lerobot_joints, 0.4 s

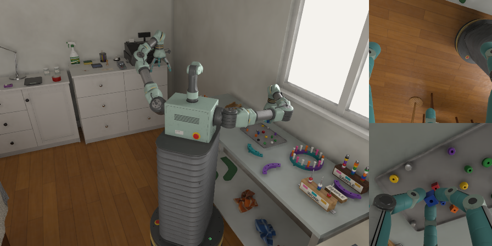R joints 86 58 -80 82 -133 118 -6, 528 -430 102, 0 0 -100, -98 18 0, 16, tips 0 -16 147, 14 8 146, -14 8 147. L joints 142 42 -128 61 -111 138 -131, 498 415 398, 0 0 -100, 0 -100 0, 142, tips 0 82 147, 71 -41 147, -71 -41 147. Torso joints 318. Base. Camera -1323 -427 1044, 82 29 -49, 34 -94 2
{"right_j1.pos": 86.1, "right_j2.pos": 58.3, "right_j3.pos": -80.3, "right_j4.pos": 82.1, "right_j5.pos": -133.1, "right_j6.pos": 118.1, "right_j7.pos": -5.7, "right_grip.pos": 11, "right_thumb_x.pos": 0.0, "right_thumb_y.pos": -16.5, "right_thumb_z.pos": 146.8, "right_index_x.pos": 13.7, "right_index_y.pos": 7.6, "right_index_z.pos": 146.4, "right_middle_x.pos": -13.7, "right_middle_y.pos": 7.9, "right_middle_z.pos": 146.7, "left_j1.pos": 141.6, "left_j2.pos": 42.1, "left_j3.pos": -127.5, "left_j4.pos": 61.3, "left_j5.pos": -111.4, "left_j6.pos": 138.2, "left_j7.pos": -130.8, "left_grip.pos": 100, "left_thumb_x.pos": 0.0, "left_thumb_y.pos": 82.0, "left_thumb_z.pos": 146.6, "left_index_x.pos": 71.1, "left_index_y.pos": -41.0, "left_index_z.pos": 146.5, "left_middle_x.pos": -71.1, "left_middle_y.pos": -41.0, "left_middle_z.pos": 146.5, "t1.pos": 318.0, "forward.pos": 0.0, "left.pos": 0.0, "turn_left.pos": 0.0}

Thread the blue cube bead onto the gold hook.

{"right_j1.pos": 87.2, "right_j2.pos": 73.3, "right_j3.pos": -79.1, "right_j4.pos": 89.2, "right_j5.pos": -133.1, "right_j6.pos": 121.7, "right_j7.pos": 0.6, "right_grip.pos": 1, "right_thumb_x.pos": 0.0, "right_thumb_y.pos": -13.1, "right_thumb_z.pos": 145.3, "right_index_x.pos": 9.4, "right_index_y.pos": 5.0, "right_index_z.pos": 144.5, "right_middle_x.pos": -8.3, "right_middle_y.pos": 4.6, "right_middle_z.pos": 144.9, "left_j1.pos": 141.4, "left_j2.pos": 42.0, "left_j3.pos": -127.5, "left_j4.pos": 61.2, "left_j5.pos": -111.4, "left_j6.pos": 138.2, "left_j7.pos": -130.9, "left_grip.pos": 100, "left_thumb_x.pos": 0.0, "left_thumb_y.pos": 82.0, "left_thumb_z.pos": 146.6, "left_index_x.pos": 71.1, "left_index_y.pos": -41.0, "left_index_z.pos": 146.5, "left_middle_x.pos": -71.1, "left_middle_y.pos": -41.0, "left_middle_z.pos": 146.5, "t1.pos": 318.0, "forward.pos": -0.1, "left.pos": 0.0, "turn_left.pos": 0.0}
